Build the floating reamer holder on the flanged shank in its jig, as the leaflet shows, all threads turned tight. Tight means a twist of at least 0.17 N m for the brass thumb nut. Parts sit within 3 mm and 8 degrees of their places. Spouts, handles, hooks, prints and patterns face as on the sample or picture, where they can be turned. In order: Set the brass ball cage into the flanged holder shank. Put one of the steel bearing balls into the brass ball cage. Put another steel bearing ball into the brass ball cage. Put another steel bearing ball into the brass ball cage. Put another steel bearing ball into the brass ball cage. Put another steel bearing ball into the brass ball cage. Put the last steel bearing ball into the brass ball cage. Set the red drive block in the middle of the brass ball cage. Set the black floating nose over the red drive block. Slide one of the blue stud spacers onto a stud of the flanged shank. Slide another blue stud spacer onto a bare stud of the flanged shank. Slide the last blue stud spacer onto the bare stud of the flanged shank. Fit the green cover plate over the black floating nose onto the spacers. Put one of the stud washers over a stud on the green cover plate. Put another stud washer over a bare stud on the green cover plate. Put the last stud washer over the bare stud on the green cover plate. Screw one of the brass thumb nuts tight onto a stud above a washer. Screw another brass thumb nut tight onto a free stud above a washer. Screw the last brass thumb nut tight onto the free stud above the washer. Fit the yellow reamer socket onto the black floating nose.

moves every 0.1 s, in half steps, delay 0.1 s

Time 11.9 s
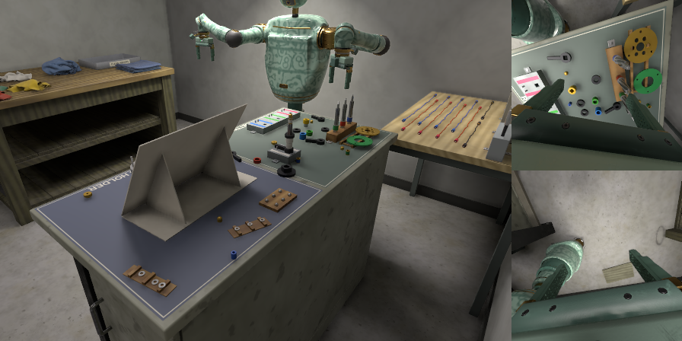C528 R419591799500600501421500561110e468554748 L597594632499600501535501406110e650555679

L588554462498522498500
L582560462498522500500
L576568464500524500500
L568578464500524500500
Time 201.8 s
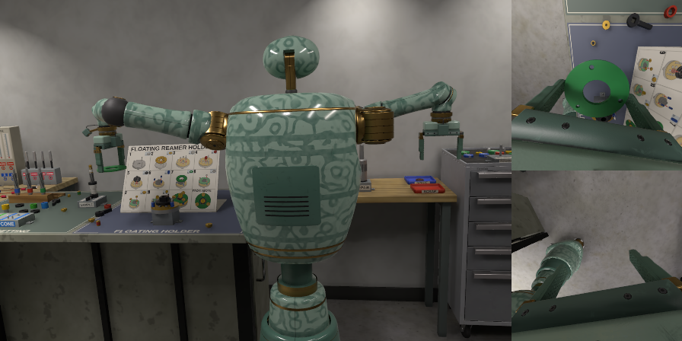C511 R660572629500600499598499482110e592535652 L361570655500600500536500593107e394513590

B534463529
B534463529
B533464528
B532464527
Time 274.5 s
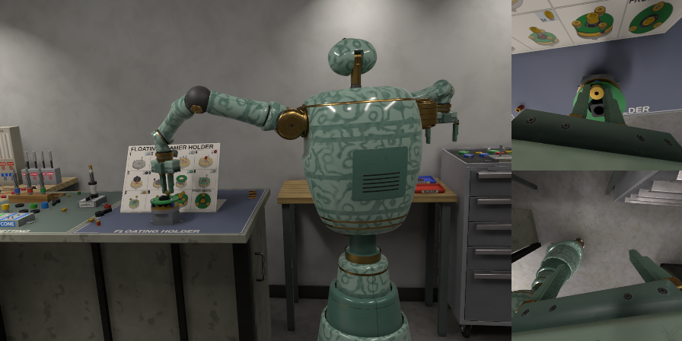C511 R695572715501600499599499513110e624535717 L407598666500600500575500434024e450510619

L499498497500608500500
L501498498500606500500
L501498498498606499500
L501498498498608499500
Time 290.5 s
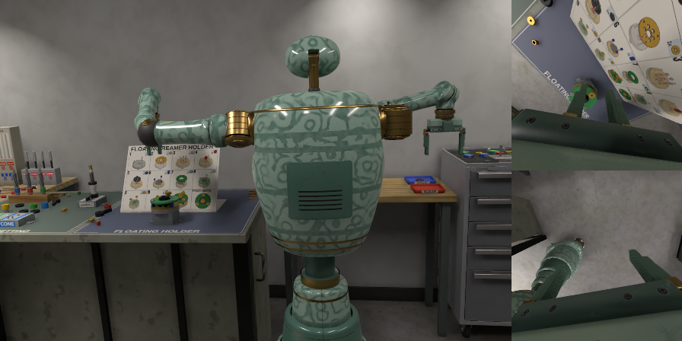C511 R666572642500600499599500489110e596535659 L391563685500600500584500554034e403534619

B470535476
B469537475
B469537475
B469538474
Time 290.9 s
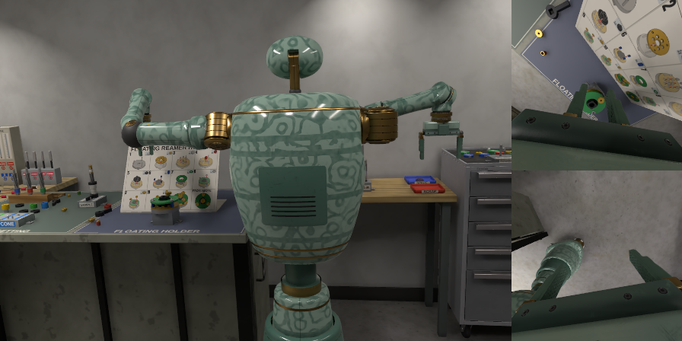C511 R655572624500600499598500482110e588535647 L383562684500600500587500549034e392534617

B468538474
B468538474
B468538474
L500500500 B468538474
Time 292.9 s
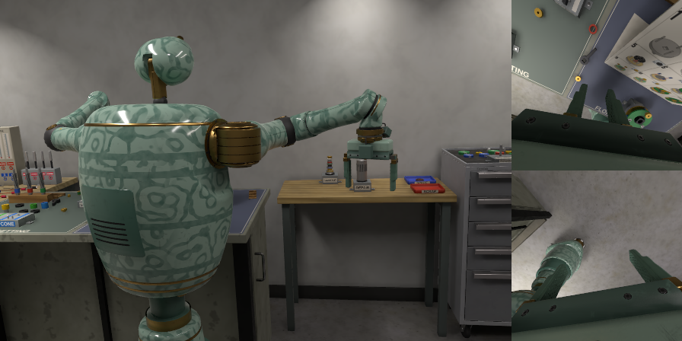C511 R568572533500600499585499447110e513535579 L339563692500600500599500512034e321534627

B477527481
B478526483
B479525483
B480523484
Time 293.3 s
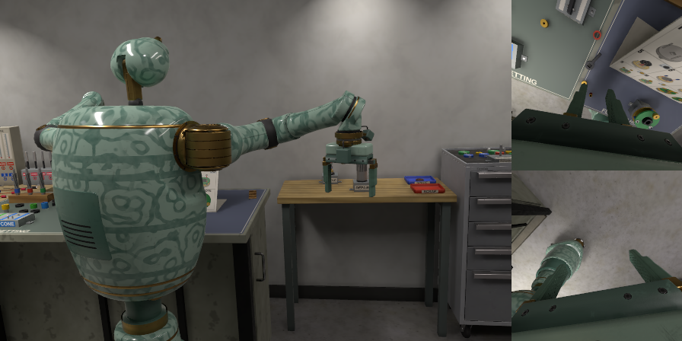C511 R553572523500600499581499442110e500535572 L333563694500600500600500507034e312534630

B481521485
B483520486
B484519487
B485517488
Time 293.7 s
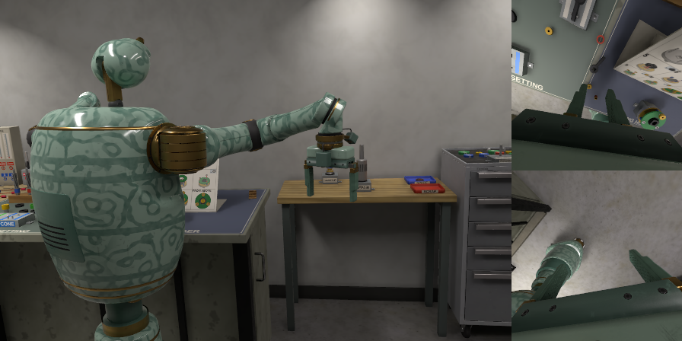C511 R540572515500600499579499438110e490535567 L328563696500600500600500502034e304534633

B487515489
B488514491
B489512492
B491510493
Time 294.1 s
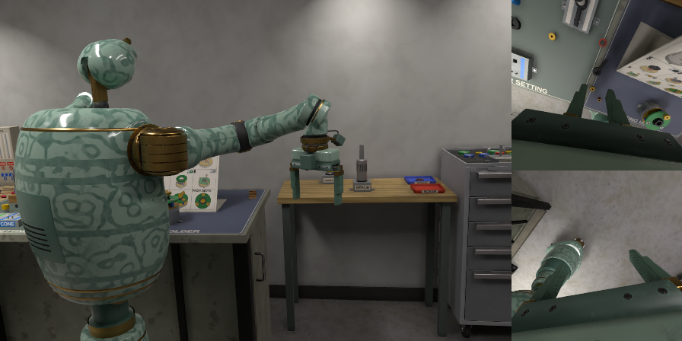C511 R531572511500600499577499436110e483535564 L325563698500600500600500499034e299534636

B493509494
B494507495
B495505496
B497503497
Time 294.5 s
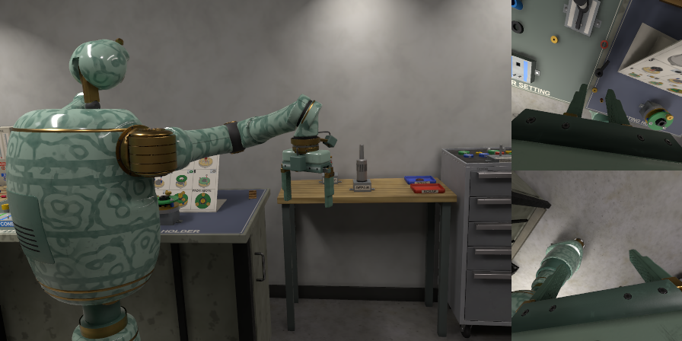C511 R526572508500600499576499434110e480535562 L323563699500600500600500497034e297534637

B499502499
B499502499
B498505498
B496510495
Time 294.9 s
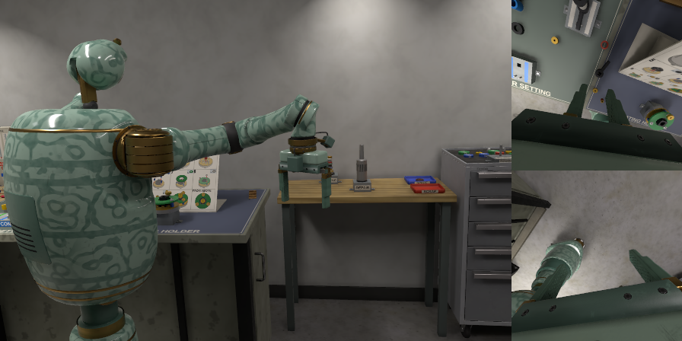C511 R525572507500600499575499434110e479535562 L323563699500600500600500497034e297534637

B494515493
B491519490
B490524488
B489528486
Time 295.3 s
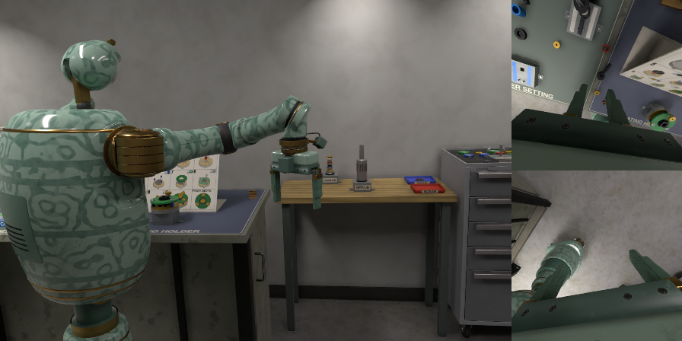C511 R518572507500600499574500433110e474535562 L320563703500600500600500495034e293534641

B487531485
B486533484
B485537482
B484539480
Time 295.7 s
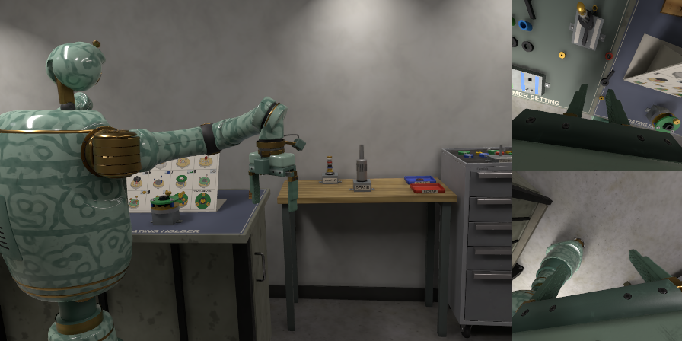C511 R501572505500600499570500429110e458535563 L314563711500600500599500489034e282534653

B483541480
B483542480
B483542479
B483542479
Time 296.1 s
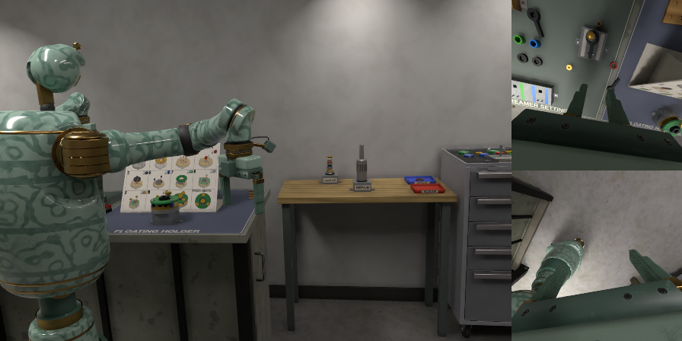C511 R481572504500600499566499425110e442535564 L307563722500600500599500483034e272534665

B483542479
B484541480
B484539481
B485537482
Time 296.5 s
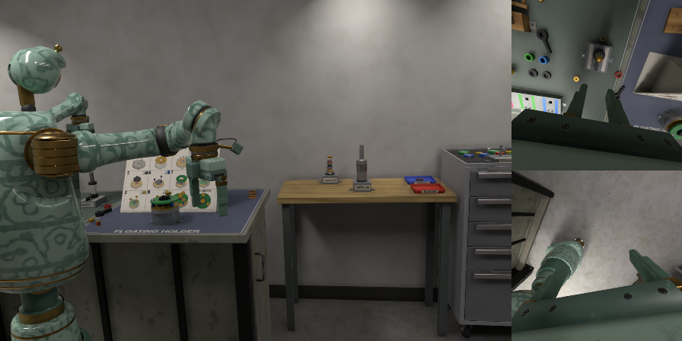C511 R461572505500600499561499421110e426535567 L301563732500600500597500477034e262534678

B486534483
B487531484
B489527486
B490523489
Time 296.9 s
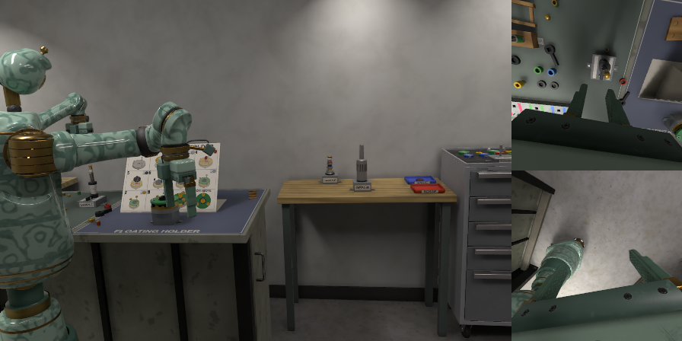C511 R445572506500600499557499418110e413535570 L297563742500600500596500472034e256534689

B492520491
B494515492
B496510495
B497505498
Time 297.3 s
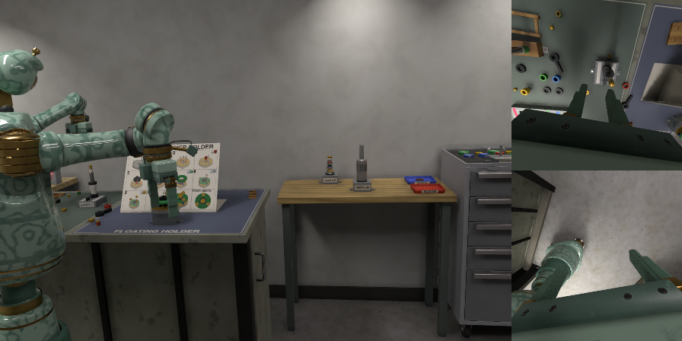C511 R437572507500600499554499416110e407535571 L295563747500600500595500470034e252534694

hold
hold
hold
hold
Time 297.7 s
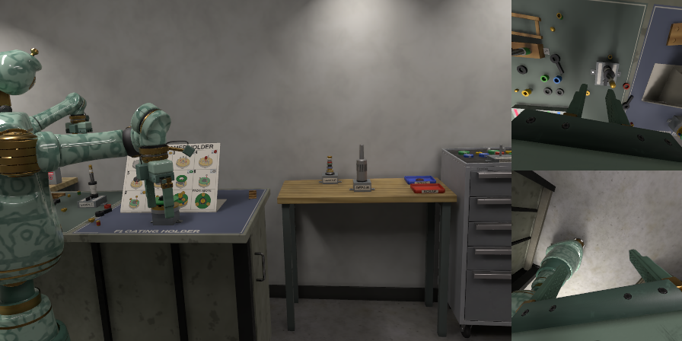C511 R436572507499600499554499416110e407535572 L294563747500600500595500469034e252534694

hold
hold
hold
L496510491500492500500
L492524482500482500500
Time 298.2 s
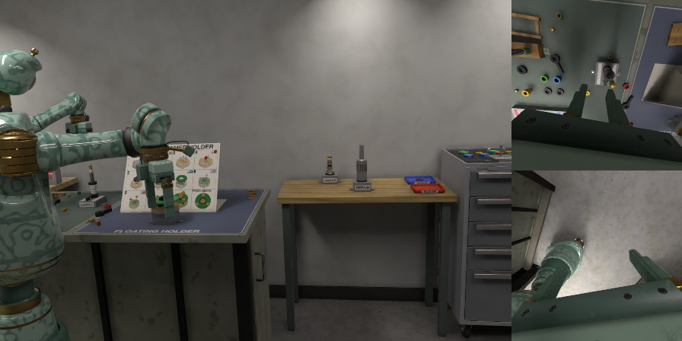C511 R436572507499600499554499416110e407535572 L294563747500600500595500470034e251534694

L489536471500472500500
L487544463500466500500
L486548460501464498500
L486548460501462498500
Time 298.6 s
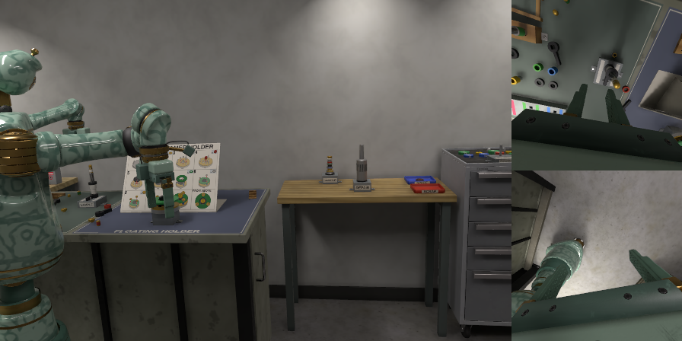C511 R436572507499600499554499416110e407535572 L292572740499600500600501492034e240527688

L485548462500462500500
L485550462500462500500
L484550459498462499500
L484548459498464499500
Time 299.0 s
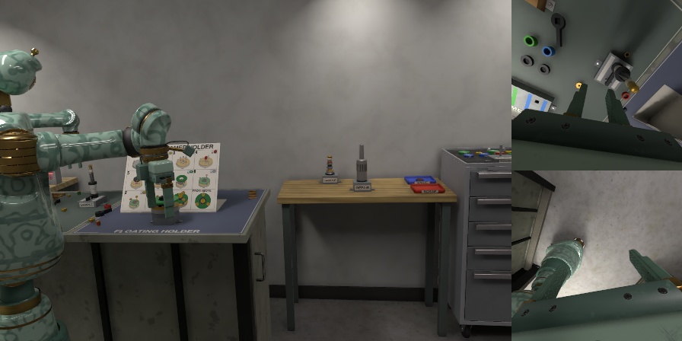C511 R436572507499600499554499416110e407535572 L289583731499600500598500521034e234520683

L486548460500462500500
L486550460500462500500
L486550460500464500500
L485548462500464500500
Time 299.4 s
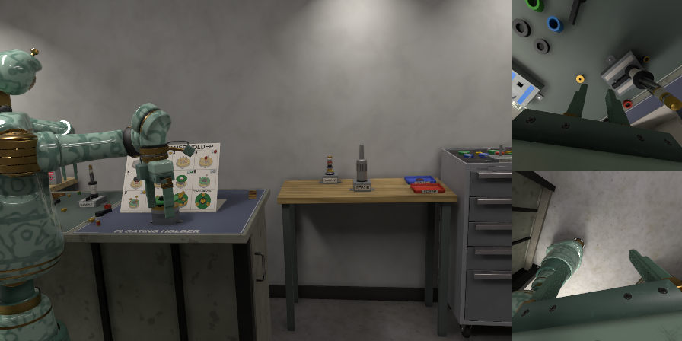C511 R436572507499600499554499416110e407535572 L286594723500600500588500548034e232516680

L485550462500462500500
L485550462501464498500e494502494
L488556465500470500500
L492560474500476500500
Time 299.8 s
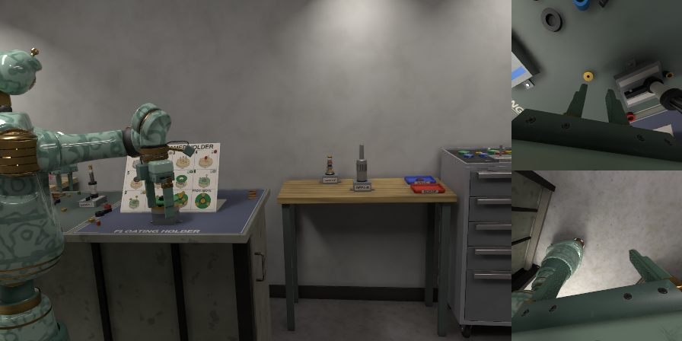C511 R436572507499600499554499416110e407535572 L283606714500600500572500570034e231516679

L495552485500486500500
L499536495
L498518499
hold
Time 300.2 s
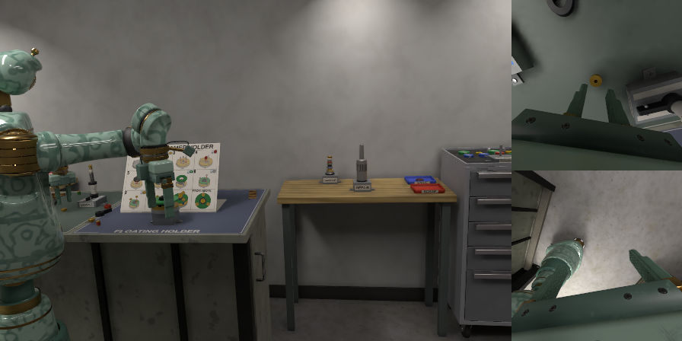C511 R436572507499600499554499416110e407535572 L282616712500600500565500576034e232518681

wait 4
L500498500
hold
hold
L496506502
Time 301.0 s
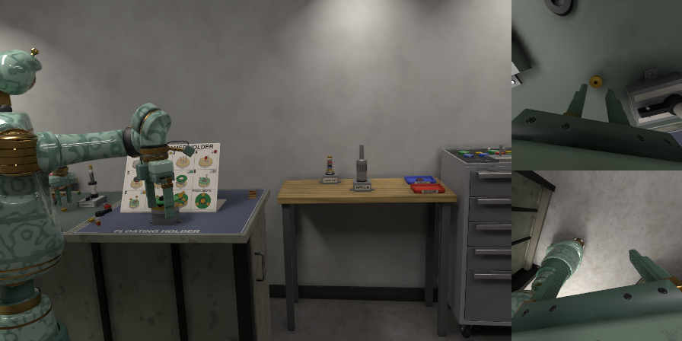C511 R436572507499600499554499416110e407535572 L282616712500600500565500576034e232518681

L491516504
L490524501
L493526500
L497520501
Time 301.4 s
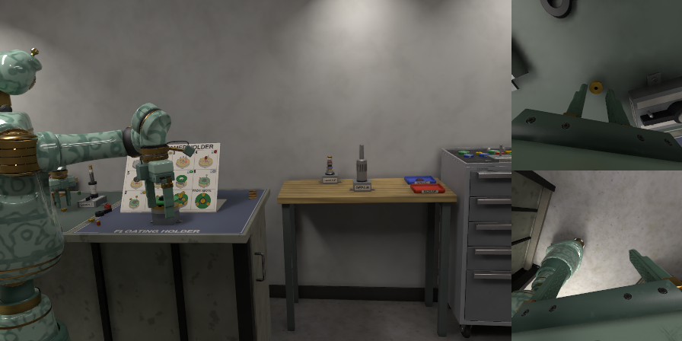C511 R436572507499600499554499416110e407535572 L280620713500600500565500576034e233520682

L498514499
L498508499
hold
hold
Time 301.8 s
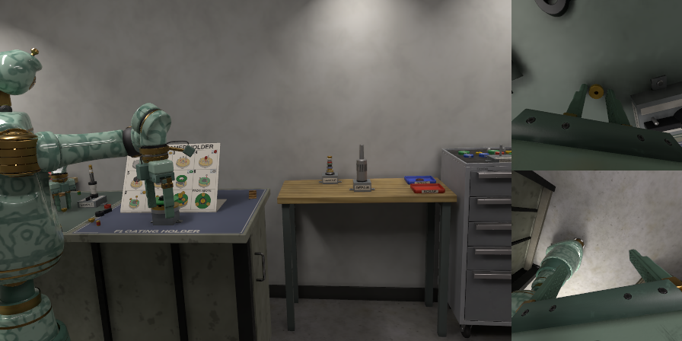C511 R436572507499600499554499416110e407535572 L280623712500600500565500576034e233521682

L500498500500500500466
hold
hold
hold
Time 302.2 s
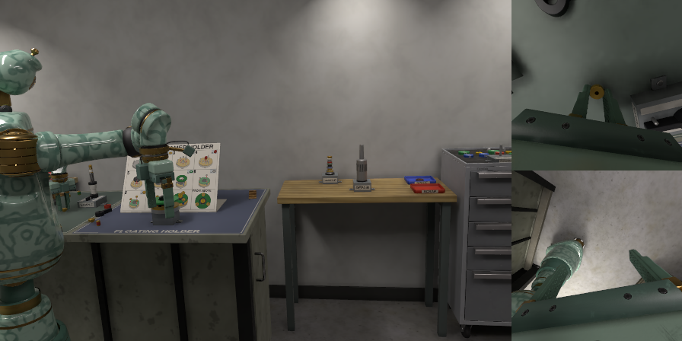C511 R436572507499600499554499416110e407535572 L280623713500600500565500576024e233521682

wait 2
L500486500
L500468500
L502444497500498500500
L511428493500494500500
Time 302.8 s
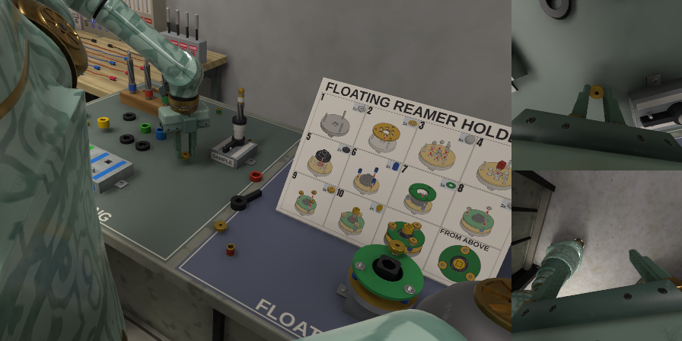C535 R532581197499600499519499402110e529544268 L464625446500600500589500546024e407526434

L526436469500482500500
L546458448500472500500
L555474437498466500500
L557484435498464500500
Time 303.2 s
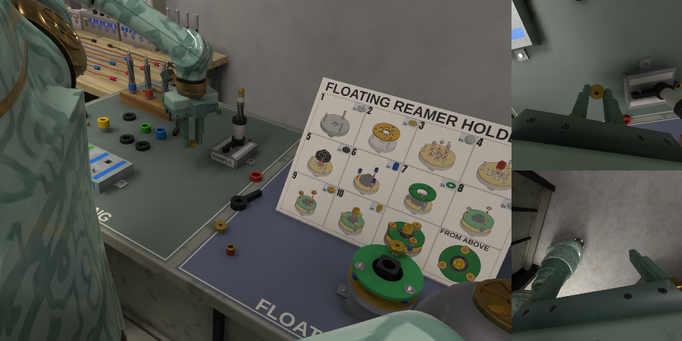C535 R532581197499600499519499402110e529544268 L471615438500600501581500559024e407524433

L558486433500462500500
L558486433500462500500
L556486433500462500500
L556486433500462498500
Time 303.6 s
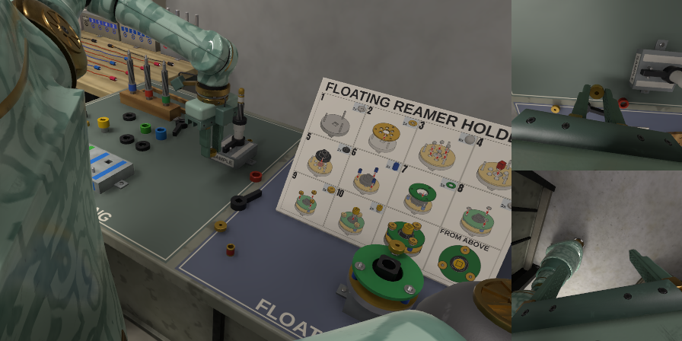C535 R532581197499600499519499402110e529544268 L485611421499600500558500581024e418535438

L558486433500462498500
L557486435498462500500
L557486435498464500500e575572496
L558486433500462500500e582560491
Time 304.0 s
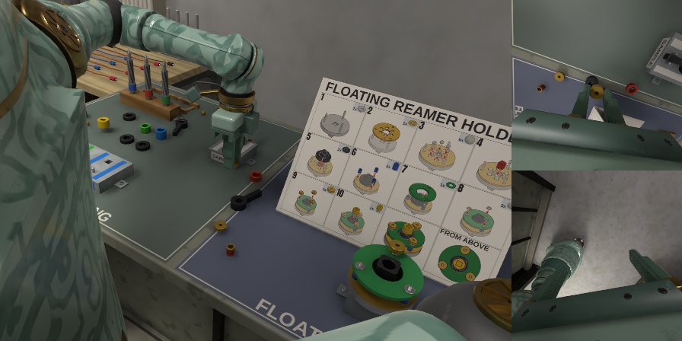C535 R532581197499600499519499402110e529544268 L498608407500600500534501594024e432552439

L556486433502462500500
L556488433500462500500
L555486435500462498500
L555486435500462498500
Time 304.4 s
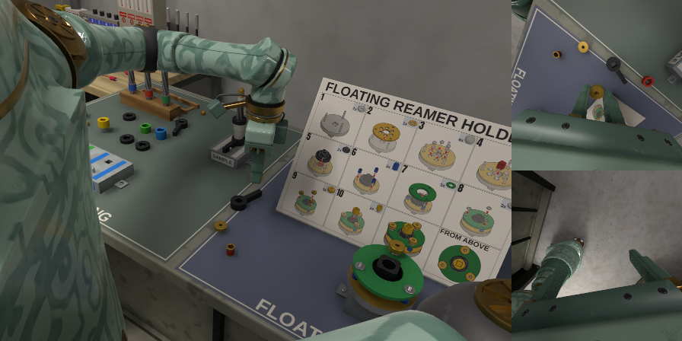C535 R532581197499600499519499402110e529544268 L510605393500600500506500600024e452561434

L556486433500464500500
L556484433498464500500
L558484433500462498500
L555486435500462498500
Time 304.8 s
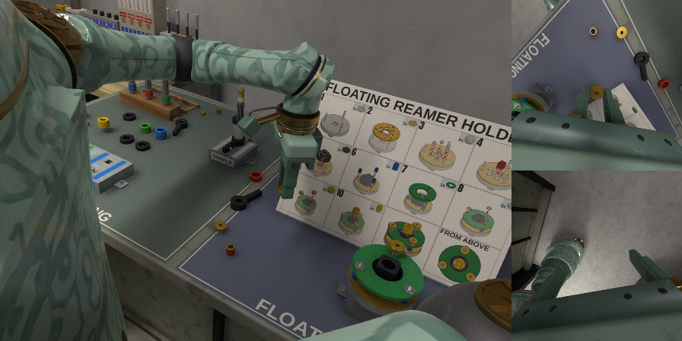C535 R532581197499600499519499402110e529544268 L523602378500600501478499598024e471561426

L555486435498462500500
L556486433498462500500e568490449
L556484433500464498500e566490445
L555484435500464498500
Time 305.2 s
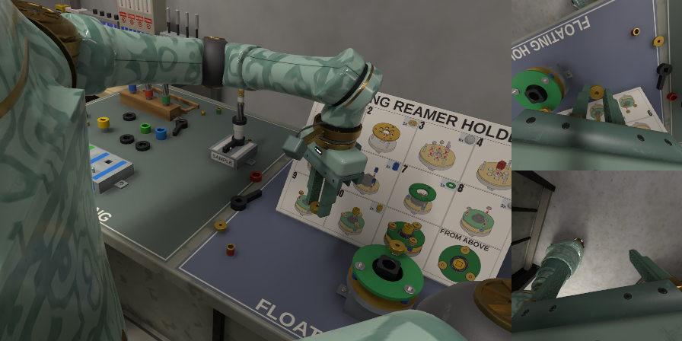C535 R532581197499600499519499402110e529544268 L535599364499600500452499588024e486558415

L555486435498462498500
L555488435498464498500
L548504444500468498500
L539520455500474498500
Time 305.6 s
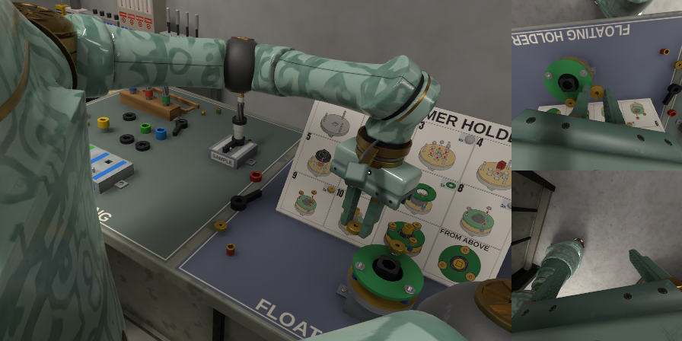C535 R532581197499600499519499402110e529544268 L547598350499600501431499572024e498554402

L521528477498486498500
L505528493e499528490
L498518502
L498506502500500500500
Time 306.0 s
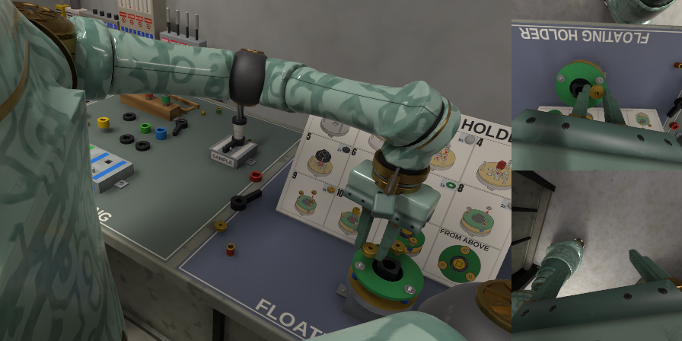C535 R532581197499600499519499402110e529544268 L549603347500600500426500567024e499558398

hold
hold
L494502497
L491504495
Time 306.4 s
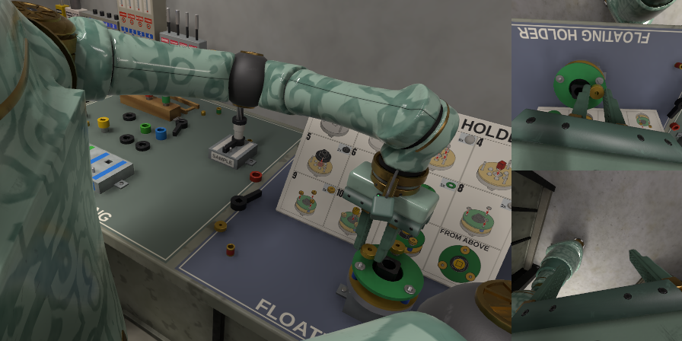C535 R532581197499600499519499402110e529544268 L549603347500600500426500567024e499558398

L489504494
L491504495
L492508497
L496510499
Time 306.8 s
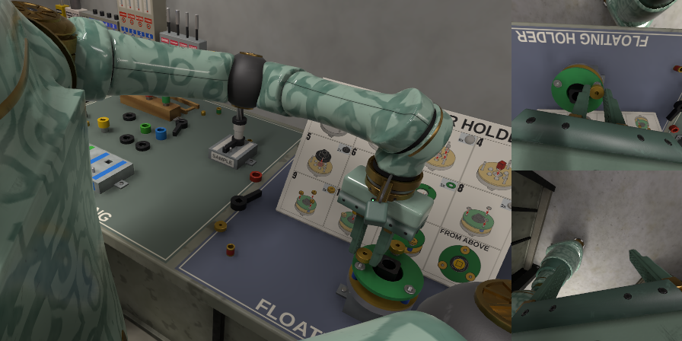C535 R532581197499600499519499402110e529544268 L547605345500600500426500567024e498559398

L500512500
L500510500
L498506500
hold
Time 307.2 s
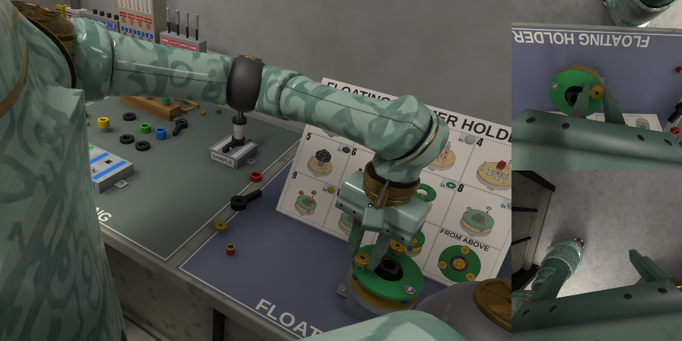C535 R532581197499600499519499402110e529544268 L547606346500600500426500567024e498560398

hold
L500504500500526500500
L500504500500558500500
L500504500500582500500e497526494
L500504500500600500500
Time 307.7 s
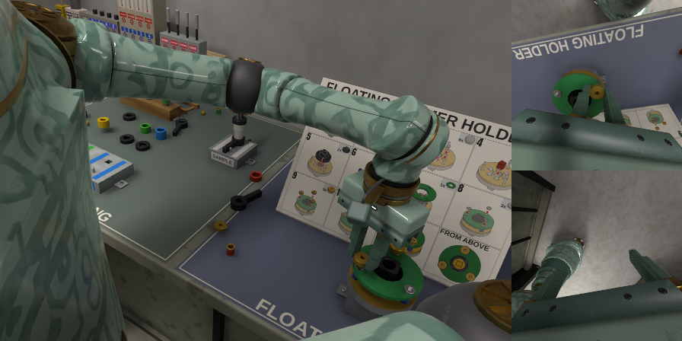C535 R532581197499600499519499402110e529544268 L547606345500600500456500590024e498562397

L500504500498608502500
L498504500500608502500e494532487
L498504502500608500500
L498504502498610500500
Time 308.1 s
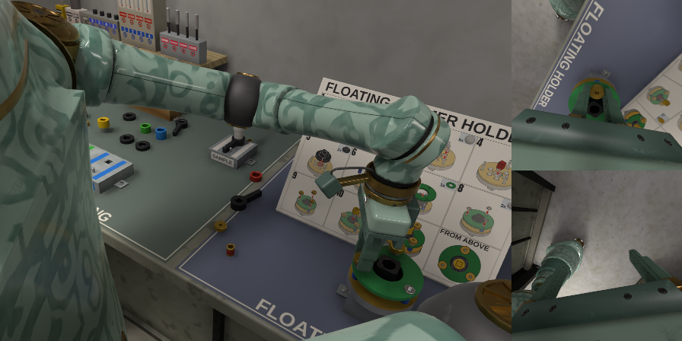C535 R532581196499600499519499402110e529544268 L547606345500600500534500594024e497568395

L500504502500610500500e494532485
L500504502500610500500
L500504502500608500500e497514494
L500504502500608500500e498502500
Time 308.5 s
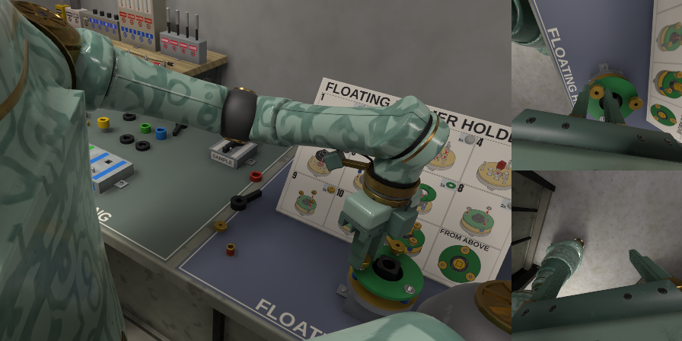C535 R532581196499600499519500402110e529544268 L547606345500600500587500549024e496572393

L500504502500610500500e500498502
L500504502500610500500
L500504502500610500500e498502500
L500504502500610500500e499496504
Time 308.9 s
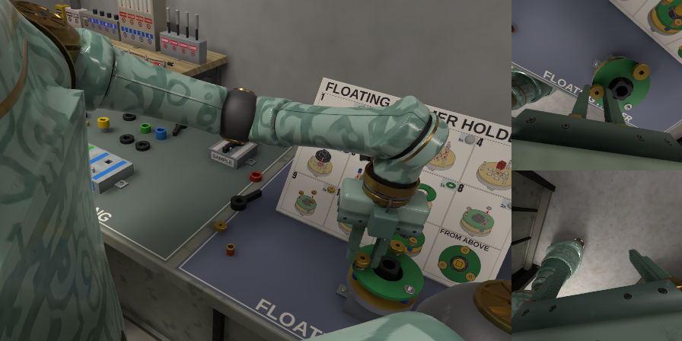C535 R532581196499600499519499402110e529544268 L547606345500600500595500470024e496573393

L502504502500608500500
L502502502500608500500e500504500
L502502502500608500500
L502502502500610500500e498504500
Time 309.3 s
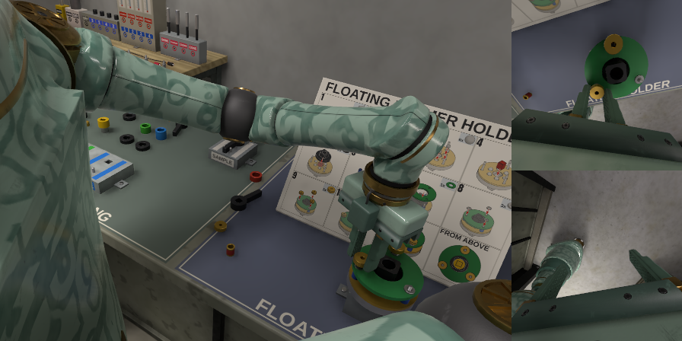C535 R532581197499600499519499402110e529544268 L547606345499600500535500406024e496573392

L502502502498610500500e497498504
L502502500498608500500e498502502
L502502500500608498500e498504500
L502502500498610498500e500500502
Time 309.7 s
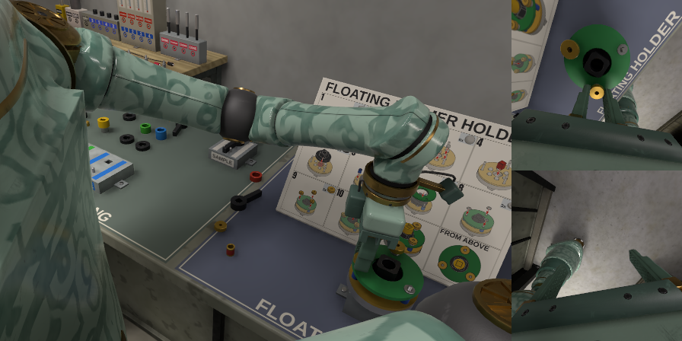C535 R532581197499600499519499402110e529544268 L547607346500600500455500410024e496572393

L502502500498610500500
L502502500500606500500
L500502500500592500500
L500502500500572500510
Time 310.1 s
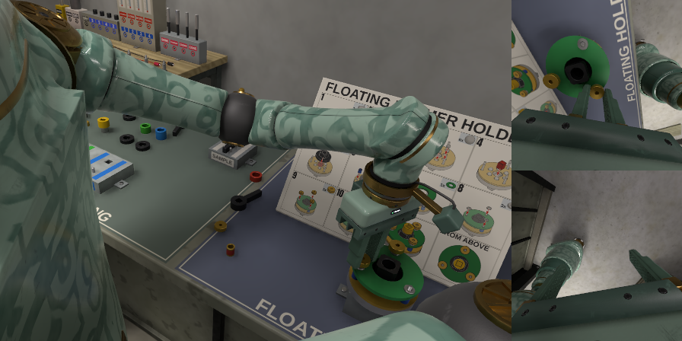C535 R532581197499600499519499402110e529544268 L547607346500600500406500466024e496575391

L500502500500540500507
L500502498498514500500
hold
L500498500500500500500
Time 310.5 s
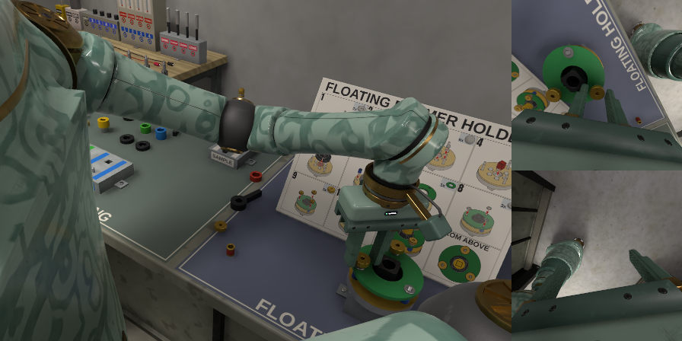C535 R532581197499600499519499402110e529544268 L547607345500600500401500484031e496576390

hold
L498500500
hold
hold
L500498500500474500500
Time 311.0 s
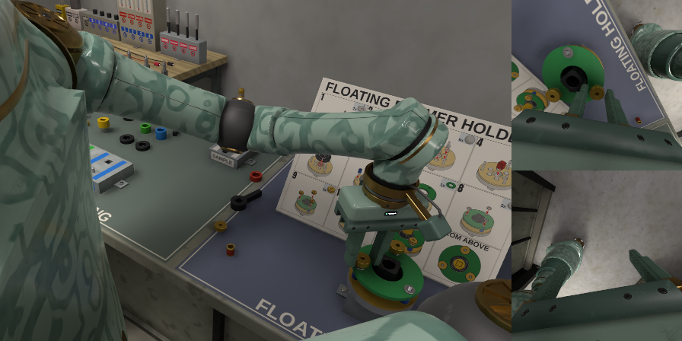C535 R532581197499600499519499402110e529544268 L547607346500600500401500483031e496576390

L500498500500444500500
L500498502500420500500e502484512
L500498502500404500500
L498500500502398500500
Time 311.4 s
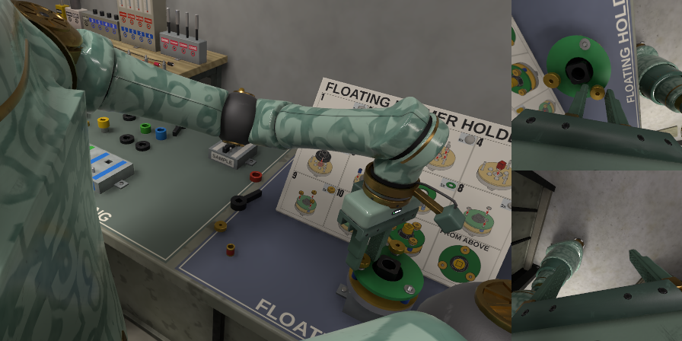C535 R532581197499600499519499402110e529544268 L547607346500600500425500434031e496572393

L498498498502396498500
L498498500500396498500
L500498500500398500500e503480508
L500498502500396500500
